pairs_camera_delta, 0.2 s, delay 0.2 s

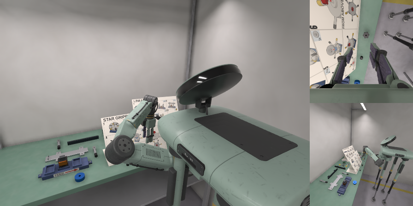R -51 216 1044, -10 91 39, 55 38 -74, 48. Base. Camera 1580, 3 -94 -33

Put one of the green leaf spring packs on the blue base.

position x=+34 y=-6 z=+16 rotation rx=-1.4 ry=+8.0 rz=+0.5 | base forward=+0 left=+0 turn_left=+0.0
